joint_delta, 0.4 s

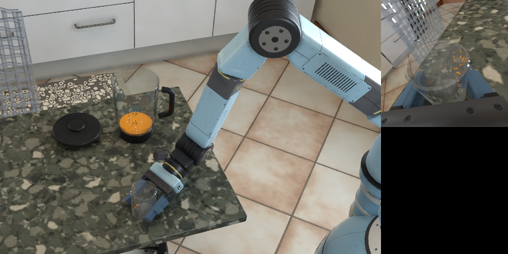R joints -69 50 -2 115 125 58 14, 291 702 773, -40 82 -42, 90 44 0, 70. Camera -641 964 1971, 68 -28 -68, -34 -94 6

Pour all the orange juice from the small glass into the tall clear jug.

R500499499498493496502524
